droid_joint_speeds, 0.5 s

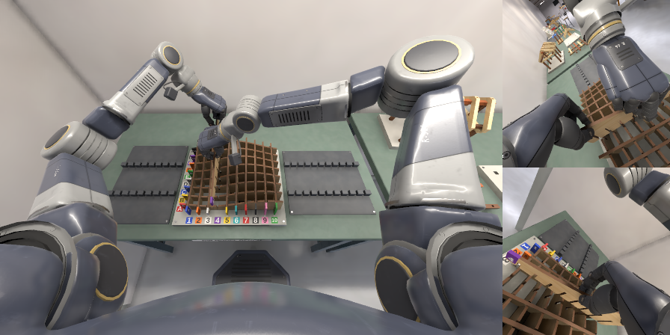R joints 8 103 -112 88 104 -28 -17, 452 128 193, 20 4 -98, 3 100 5, 1, tips 15 40 125, 23 55 125, 7 56 126, -10 43 56, -22 42 51. L joints 29 80 -70 56 103 -89 -63, 561 127 224, -8 5 -100, 2 100 5, 0, tips 15 -38 124, 16 -53 125, 7 -45 63, -10 -42 56, -22 -41 51. Torso joints 669. Base. Head 0 57. Camera 105 1 660, 54 0 -84, 0 -100 0

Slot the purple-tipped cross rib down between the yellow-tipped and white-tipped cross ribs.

[-0.05, -0.10, -0.14, -0.04, -0.09, 0.14, 0.03, 1.00, 0.000, 0.000, 0.000, 0.002, 0.002, 0.002, -0.001, -0.001, -0.002, 0.000, 0.000, 0.000, 0.000, 0.000, 0.000, 0.00, -0.10, -0.07, -0.03, -0.03, 0.09, -0.08, 0.99, 0.000, 0.000, 0.000, 0.000, 0.000, 0.000, 0.000, 0.000, 0.000, 0.000, 0.000, 0.000, 0.000, 0.000, 0.000, -0.001, 0.000, 0.000, 0.000, 0.00, 0.00]
